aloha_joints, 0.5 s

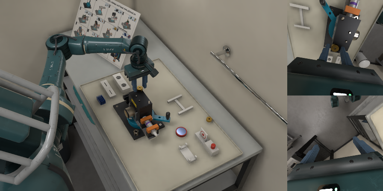R joints 132 48 -104 112 -58 96 -117, 371 -189 1167, 0 0 -100, 0 100 0, 110. L joints 68 99 -63 104 -86 94 -54, 327 525 1021, 0 0 -100, -87 -50 0, 34. Torso joints 412. Base. Camera 363 -400 1935, -1 69 -72, 100 2 0
[1.188, 1.720, -1.105, 1.814, -1.494, 1.641, -0.939, 0.31, 2.295, 0.832, -1.808, 1.954, -1.013, 1.682, -2.047, 1.00, 0.412, 0.000, 0.000, 0.000]

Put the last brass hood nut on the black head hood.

[1.203, 1.550, -1.026, 1.664, -1.525, 1.710, -0.739, 0.31, 2.295, 0.832, -1.808, 1.954, -1.013, 1.682, -2.047, 1.00, 0.412, 0.000, 0.000, 0.000]
